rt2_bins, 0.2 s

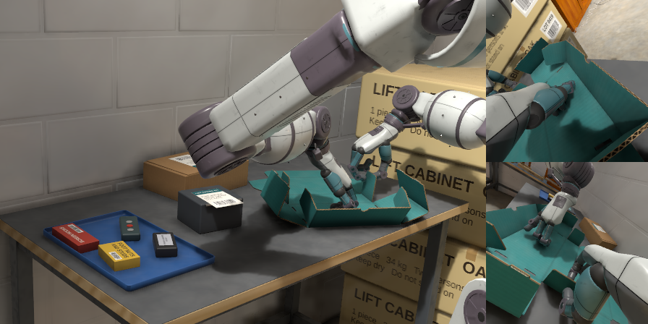R 753 -123 47, 0 0 -100, 5 100 0, 4, tips 24 40 132, 27 75 135, 9 54 92. L 635 71 9, 21 22 -95, 1 97 23, 0, tips 83 -118 99, 33 -100 129, 6 -101 135. Base. Camera -783 747 571, 92 -29 -27, -29 -96 6

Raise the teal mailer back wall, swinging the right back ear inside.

0 128 128 128 128 128 128 250 128 128 127 128 128 128 128 128 128 128 128 128 128 128 128 255 128 128 128 128 128 128 129 127 129 128 128 128
